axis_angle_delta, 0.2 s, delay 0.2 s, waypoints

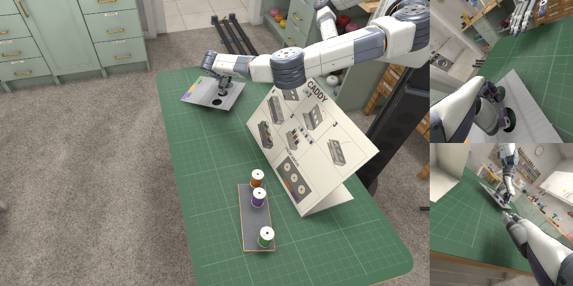R 372 35 799, 28 10 -96, 89 35 29, 30, tips 56 104 74, 27 144 97, 4 153 102, -17 145 98, -40 122 85. L 611 191 798, -1 0 -100, 4 100 0, 8, tips 17 -28 107, 19 -58 108, 7 -44 68, -10 -41 60, -22 -41 55. Base. Camera 291 1112 1593, 24 -60 -76, -93 -37 0

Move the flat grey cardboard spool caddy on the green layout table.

right position: -1.1 2.4 -0.5; rotation: 0.76 -0.08 -0.64 0.4; gripper: 3.0; thumb: 0.0 0.0 0.0; ring: 0.0 0.0 0.0
left position: -2.9 -12.7 0.0; rotation: -0.01 -0.01 1.00 14.2; gripper: 0.5; thumb: 0.0 -0.3 -0.2; index: 0.1 0.3 -0.2; middle: 0.0 0.0 -0.1; ring: 0.0 0.0 -0.1; little: 0.0 0.0 -0.1
base: 0.0 0.0 0.0
